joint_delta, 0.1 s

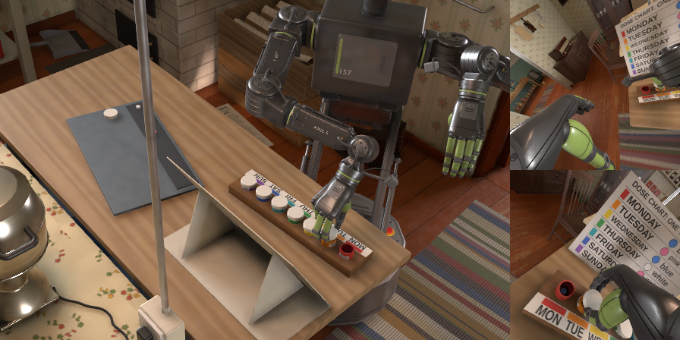R joints 85 4 -93 77 50 -94 102, 556 11 72, 0 0 -100, 88 -48 0, 34, tips 15 23 124, 23 71 125, 7 74 125, -10 43 55, -22 42 50. L joints 93 61 -59 120 77 -99 54, 437 246 285, 0 0 -100, -100 0 0, 96, tips 15 12 123, 21 -106 124, 4 -106 125, -13 -107 122, -28 -104 102. Torso joints 336. Base. Camera 1689 77 1262, -72 -17 -67, -26 96 4

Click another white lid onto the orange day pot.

R498496499497498500502485t501524492i499490498m500486495r500500500l500500500 B500500500
